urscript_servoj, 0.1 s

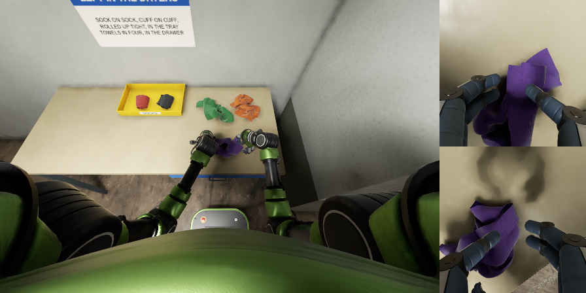R joints -4 -7 109 30 -62 140, 499 -128 901, 13 11 -99, -76 -63 -17, 34, tips 0 -26 145, 12 25 147, -12 25 147. L joints -28 -4 104 -30 -60 -140, 504 66 889, 16 2 -99, 98 12 17, 33, tips 0 26 145, 12 -25 146, -12 -25 146. Torso joints 708. Base. Head 0 63. Camera 96 0 1693, 45 0 -89, 0 -100 0
servoj([-0.0700, -0.1166, 1.9047, 0.5316, -1.0857, 2.4396]) # right
rq_move(187) # right
set_thumb([0.000, -0.026, 0.145]) # right
set_index([0.012, 0.025, 0.147]) # right
set_middle([-0.012, 0.025, 0.147]) # right
servoj([-0.4872, -0.0621, 1.8145, -0.5255, -1.0496, -2.4399]) # left
rq_move(188) # left
set_thumb([0.000, 0.026, 0.145]) # left
set_index([0.012, -0.025, 0.146]) # left
set_middle([-0.012, -0.025, 0.146]) # left
set_torso([0.708])
set_base([0.000, 0.000, 0.0000])
set_head([0.0002, 1.0996])

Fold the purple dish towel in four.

set_thumb([0.000, -0.027, 0.146]) # right
servoj([-0.4710, -0.0502, 1.7617, -0.5207, -1.0141, -2.4368]) # left
rq_move(187) # left
set_index([0.012, -0.025, 0.147]) # left
set_base([0.000, 0.000, -0.0003])
set_head([0.0013, 1.0991])
